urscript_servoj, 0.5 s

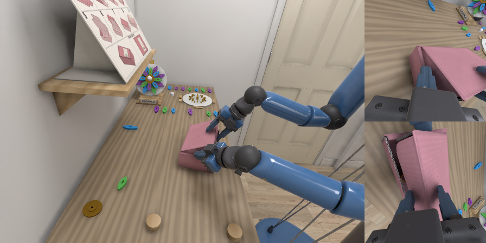R joints -21 6 102 -7 -77 -77, 558 -60 118, 52 7 -85, 84 11 53, 48. L joints -9 -1 93 26 -41 -8, 583 67 86, 72 -41 -57, -26 -91 34, 0. Torso joints 717. Base. Camera 472 617 576, 27 -80 -53, -93 -36 7
servoj([-0.3665, 0.1072, 1.7769, -0.1248, -1.3464, -1.3435]) # right
rq_move(124) # right
servoj([-0.1635, -0.0156, 1.6205, 0.4542, -0.7203, -0.1416]) # left
rq_move(255) # left
set_torso([0.717])
set_base([0.000, 0.000, 0.0000])

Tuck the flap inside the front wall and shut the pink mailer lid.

servoj([-0.3570, 0.1488, 1.7183, -0.0816, -1.4918, -1.3571]) # right
rq_move(65) # right
servoj([-0.1657, -0.0141, 1.6142, 0.4472, -0.7293, -0.1360]) # left
set_base([0.000, 0.000, -0.0002])
